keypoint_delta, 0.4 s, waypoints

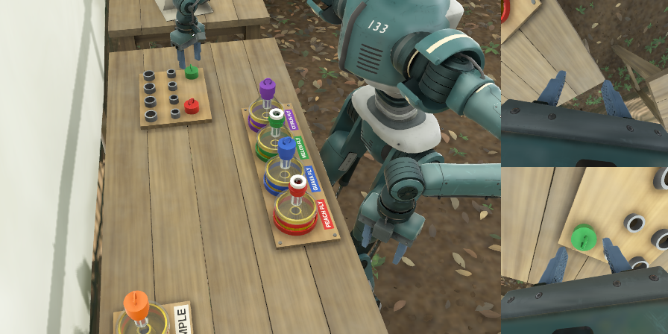R -200 977 1468, -1 100 1, -66 0 -75, 58. L 272 875 632, -1 100 0, 80 0 -60, 59. Base. Camera 1053, 0 71 70, 100 0 0

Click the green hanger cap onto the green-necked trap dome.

R501541498 L500500500500500500500500500 B500500500
